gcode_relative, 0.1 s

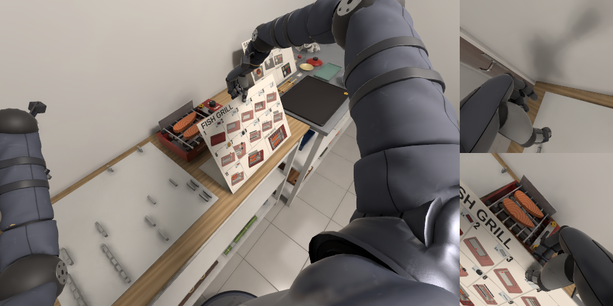R 654 -391 254, -18 -10 -98, 83 53 -21, 10, tips 16 32 125, 21 58 125, 4 55 126, -13 52 122, -27 55 109. L 672 280 218, 0 0 -100, -40 -92 0, 33, tips 15 -13 125, 15 -81 126, 7 -43 74, -10 -41 66, -21 -39 60. Base. Head -30 50. Camera 117 -38 705, 56 -32 -77, -50 -87 0

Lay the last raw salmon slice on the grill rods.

T1 G91 G1 X0.0 Y0.0 Z0.0 A0.0 B0.0 C0.0 S39.1
T1 M100 (thumb) 0.0 -4.7 -0.5
T1 M100 (index) 0.0 1.5 0.5
T1 M100 (middle) -0.1 2.9 0.5
T1 M100 (ring) 0.5 2.2 0.0
T1 M100 (little) -0.6 3.2 0.6
T2 G91 G1 X0.0 Y0.0 Z0.0 A0.0 B0.0 C0.0 S33.5
